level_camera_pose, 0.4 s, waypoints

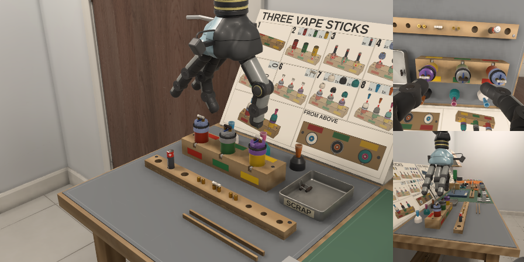R 56 314 789, 0 100 0, -70 0 71, 83, tips 0 -61 176, 30 125 157, 0 46 178, -30 124 157. Camera 448, -1 42 91, 100 3 0
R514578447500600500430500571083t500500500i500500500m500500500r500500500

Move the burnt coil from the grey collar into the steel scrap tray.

R513580449500600500430500571051t500515500i500499501m500481500
